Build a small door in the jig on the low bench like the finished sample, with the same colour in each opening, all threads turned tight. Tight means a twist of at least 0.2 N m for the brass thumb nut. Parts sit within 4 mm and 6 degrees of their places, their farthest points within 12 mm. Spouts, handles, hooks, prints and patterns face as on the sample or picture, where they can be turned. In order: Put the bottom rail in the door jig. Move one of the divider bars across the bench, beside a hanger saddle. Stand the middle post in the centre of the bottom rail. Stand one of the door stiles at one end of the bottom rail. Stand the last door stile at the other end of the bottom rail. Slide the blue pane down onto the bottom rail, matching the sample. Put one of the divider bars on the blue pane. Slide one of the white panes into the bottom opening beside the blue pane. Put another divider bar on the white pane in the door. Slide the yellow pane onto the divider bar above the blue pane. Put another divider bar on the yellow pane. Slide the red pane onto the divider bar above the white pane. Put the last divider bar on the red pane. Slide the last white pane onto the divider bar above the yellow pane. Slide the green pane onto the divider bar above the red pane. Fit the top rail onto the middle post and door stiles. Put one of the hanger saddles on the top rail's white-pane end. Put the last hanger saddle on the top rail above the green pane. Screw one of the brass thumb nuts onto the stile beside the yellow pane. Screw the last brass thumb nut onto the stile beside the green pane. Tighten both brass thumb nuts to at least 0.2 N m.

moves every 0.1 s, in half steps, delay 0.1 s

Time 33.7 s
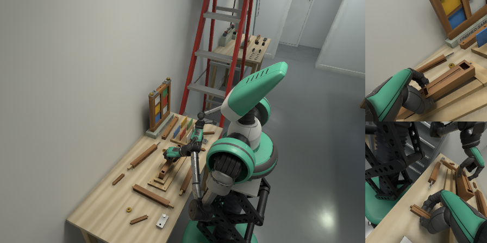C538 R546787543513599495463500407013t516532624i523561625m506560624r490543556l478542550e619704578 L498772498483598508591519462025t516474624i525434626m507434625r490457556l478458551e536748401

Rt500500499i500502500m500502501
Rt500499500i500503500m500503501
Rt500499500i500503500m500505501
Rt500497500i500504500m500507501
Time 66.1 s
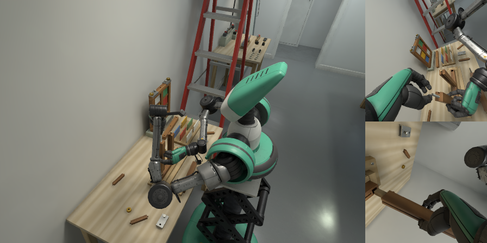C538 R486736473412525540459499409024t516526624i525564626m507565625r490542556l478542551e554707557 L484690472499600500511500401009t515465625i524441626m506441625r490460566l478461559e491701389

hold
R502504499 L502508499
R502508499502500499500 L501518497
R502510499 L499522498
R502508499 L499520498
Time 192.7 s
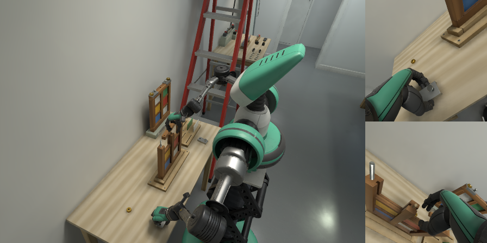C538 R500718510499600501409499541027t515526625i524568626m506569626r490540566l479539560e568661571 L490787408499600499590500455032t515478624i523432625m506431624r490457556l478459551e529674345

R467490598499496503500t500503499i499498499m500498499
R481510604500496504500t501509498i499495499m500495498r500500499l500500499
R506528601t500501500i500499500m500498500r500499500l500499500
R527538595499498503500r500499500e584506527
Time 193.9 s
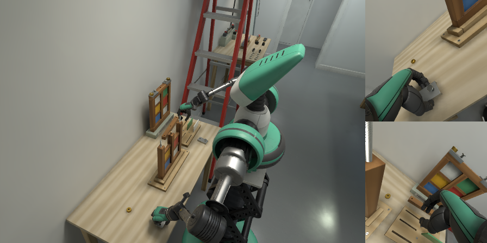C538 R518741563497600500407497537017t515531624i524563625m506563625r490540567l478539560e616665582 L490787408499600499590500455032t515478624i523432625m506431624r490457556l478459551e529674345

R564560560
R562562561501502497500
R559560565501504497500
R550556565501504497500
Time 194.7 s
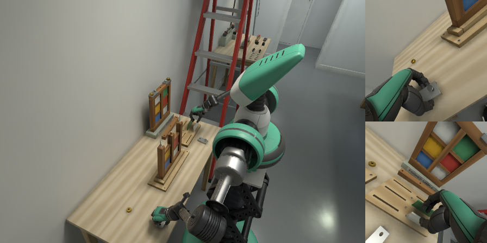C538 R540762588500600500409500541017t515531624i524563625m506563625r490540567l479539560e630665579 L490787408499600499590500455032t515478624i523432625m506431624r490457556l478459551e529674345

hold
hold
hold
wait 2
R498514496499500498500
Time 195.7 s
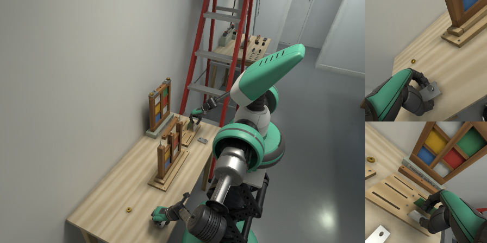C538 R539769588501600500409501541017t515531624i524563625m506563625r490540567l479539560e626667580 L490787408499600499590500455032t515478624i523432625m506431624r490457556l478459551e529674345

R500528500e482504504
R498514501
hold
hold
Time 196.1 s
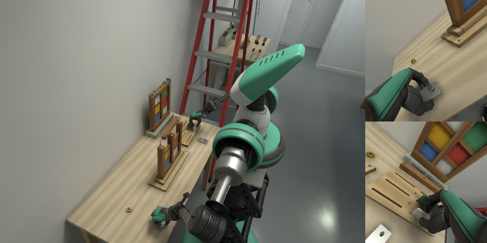C538 R539773588501600500409501541017t515531624i524563625m506563625r490540567l479539560e624668580 L490787408499600499590500455032t515478624i523432625m506431624r490457556l478459551e529674345

Rt500502500i500497500m500497500
Rt500505500i500495500m500495500
Ri500495500m500495500
Rt500504500i500495500m500495500
Rt500504500i500495500m500495500
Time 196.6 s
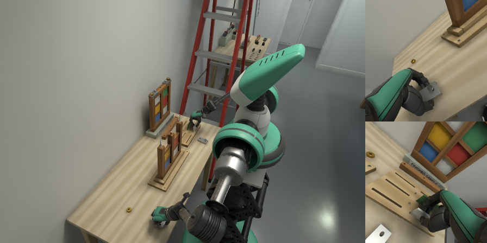C538 R539773588501600500409501541009t515535624i524559625m506559625r490540567l479539560e624668580 L490787408499600499590500455032t515478624i523432625m506431624r490457556l478459551e529674345

Rt500504500i500495500m500495500
Rt500504500i500494500m500495500
Rt500504499i499498499m500498499r500500499
Rt501512496i498495498m499496497r500500497l500500498
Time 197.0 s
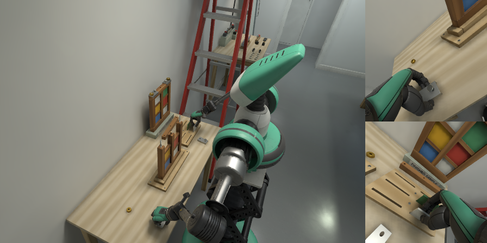C538 R539773588501600500409501541002t515537625i524554626m507554626r490540567l479539560e624668580 L490787408499600499590500455032t515478624i523432625m506431624r490457556l478459551e529674345

Rt502520492i497493496m499493495
Rt502520492i498491496m499491495r500500497l501500497
Ri498489496m499490495r500500497
Ri498489496r500500497l501501498
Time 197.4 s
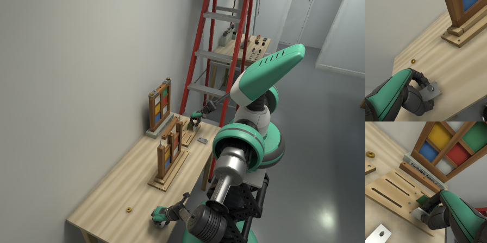C538 R539773588501600500409501541000t515539624i523554625m506554625r490540564l479539557e624668580 L490787408499600499590500455032t515478624i523432625m506431624r490457556l478459551e529674345

Rr500500497l500500498
Rr500500497l500500498
R499496498
R498476496r500501497l500501498
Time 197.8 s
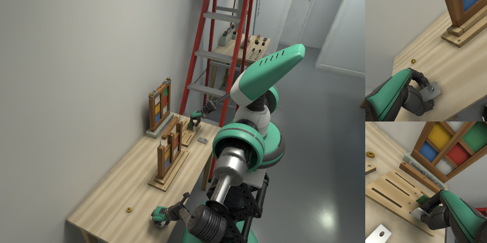C538 R539773588501600500409501541000t515539624i524554626m505554625r490540560l479540555e624668580 L490787408499600499590500455032t515478624i523432625m506431624r490457556l478459551e529674345

R494454492
R477438475502500504500
R458430458503500505500t502519492r500501498l500501498
R446426446505500506500
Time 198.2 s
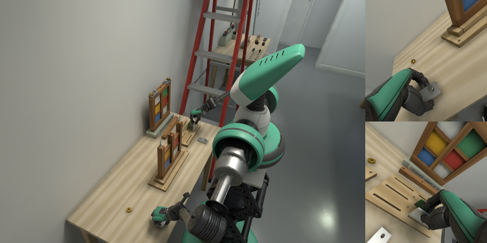C538 R536763584499600501409499541000t515539624i524554626m505554625r490541558l479541553e627665580 L490787408499600499590500455032t515478624i523432625m506431624r490457556l478459551e529674345

R446426442505500506500
R445426440505500506500r499502499
R447426439505500506500
R448426436505500506500
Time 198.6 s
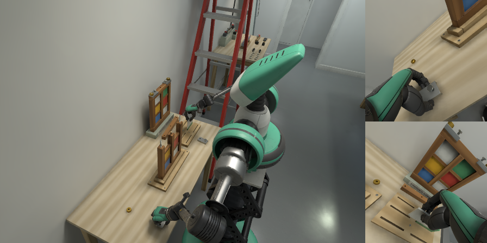C538 R524747571495600505409493541000t515539624i524554626m505554625r490542556l478542551e622665581 L490787408499600499590500455032t515478624i523432625m506431624r490457556l478459551e529674345

R450428435503502507500
R450428435503502507500e443490507
R450430433504500505500
R451430430504500505500
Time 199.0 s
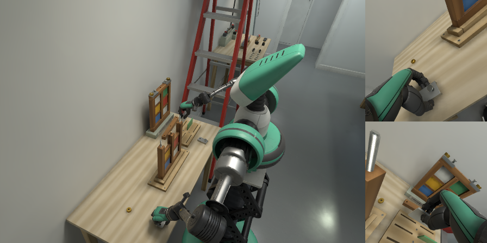C538 R514733559490599508410488542000t515539624i524554626m505554625r490543556l478542551e615664582 L490787408499600499590500455032t515478624i523432625m506431624r490457556l478459551e529674345

R454432427504500503500
R456432426504500503500
R458434425502500504500
R459436422502500504500e414480483
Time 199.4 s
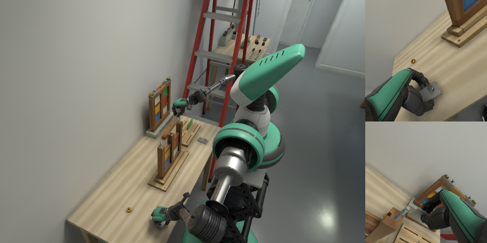C538 R504718544487599511411484542000t515539624i524554626m505554625r490543556l478542551e598662582 L490787408499600499590500455032t515478624i523432625m506431624r490457556l478459551e529674345

R462438419502500504500e411476476
R462440416e409474466
R465442412e410476459 Lt501480495
R469446411e413474451
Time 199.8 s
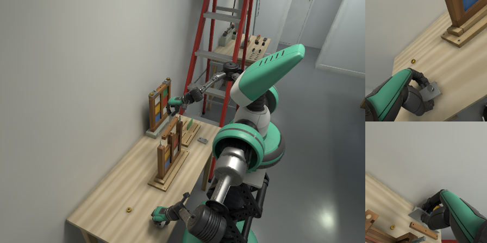C538 R495704527485598512411481542000t515539624i524554626m505554625r490543556l478542551e579657577 L490787408499600499590500455032t515478624i523432625m506431624r490457556l478459551e529674345

R472452407e417476446
R476456403498500496500e420476438
R482468400495500494500e423484430 Le496500502
R489482397494500492500e431490429
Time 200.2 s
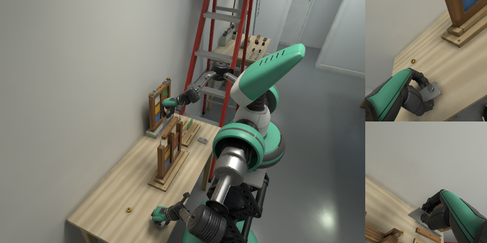C538 R489694507486598512411482542000t515539624i524554626m505554625r490543556l478542551e560652565 L490787408499600499590500456032t514478624i523432625m506431624r490457556l478459551e529674345

R500502398490500487500e441500431
R508520414489500485500
R512540437489500485500
R504542467491500491500
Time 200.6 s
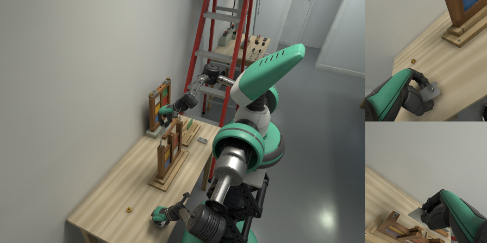C538 R489695484496600505410494543000t515539624i524554626m505554625r490543556l478542551e546653548 L490787408499600499590500456032t514478624i523432625m506431624r490457556l478459551e528674345

R496536491496500495500
R495520503
R499508503
R500500500
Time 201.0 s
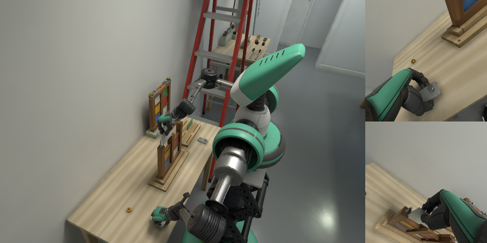C538 R489701481500600502410499543000t515539624i524554626m505554625r490543556l478542551e546656548 L490787408499600499590500456032t514478624i523432625m506431624r490457556l478459551e528674345

Ri497489495m500491496
hold
hold
hold
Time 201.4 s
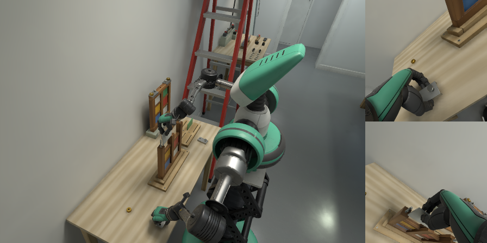C538 R489701481499600502410499543000t514539624i523553625m506554625r490543556l478542551e546656548 L490787408499600499590500456032t514478624i523432625m506431624r490457556l478459551e528674345

R495496498511500499500
R491496495520500500500
R493502494516500501500
R496510497
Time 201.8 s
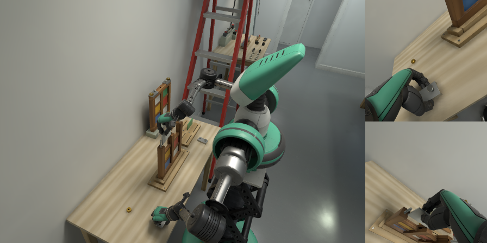C538 R488701481500599510410495543000t514539624i522553625m506554625r490543556l478542551e543654543 L490787408499600499590500456032t514478624i523432625m506431624r490457556l478459551e528674345

R500510500502500499500
R500510500
hold
R499504498498500501500
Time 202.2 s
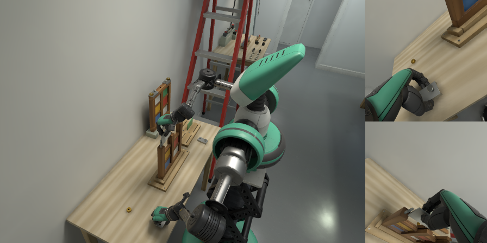C538 R488703481500599512410495543000t514539624i522553625m506554625r490543556l478542551e543655543 L490787408499600499590500456032t514478624i523432625m506431624r490457556l478459551e528674345

R500504500495500503500
R502504504493500503500
R503504505491500504500
R503506505493500503500 Lt503480495
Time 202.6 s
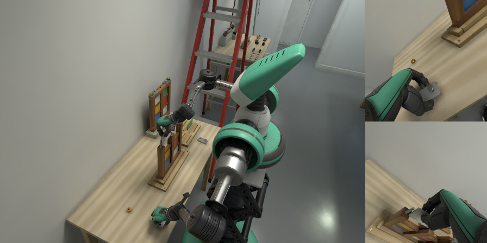C538 R488704481498600508410494543000t514539624i522553625m506554625r490543556l478542551e544657546 L490787408499600499590500456032t514478624i523432625m506431624r490457556l478459551e528674345

R500506504495500503500
R501506502496498502500
R501504502
hold
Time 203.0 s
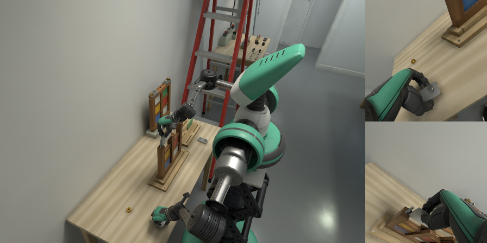C538 R488705482496600504410494542000t514539624i522553625m506554625r490543556l478542551e546658548 L490787408499600499590500455032t514478624i524432625m506431624r490457556l478459551e528674345

hold
hold
hold
R500518500496500495500
R499540503492500493500e505516506
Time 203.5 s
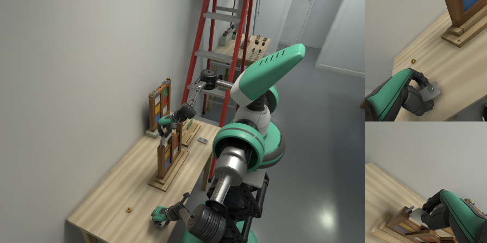C538 R488706482496600504410495542000t514539624i522553625m506554625r490543556l478542551e546658548 L490787408499600499590500455032t514478624i524432625m506431624r490457556l478459551e528674345

R500554504495500494500
R499556503
R500548500
R501532497t501514495i499492497m500493497
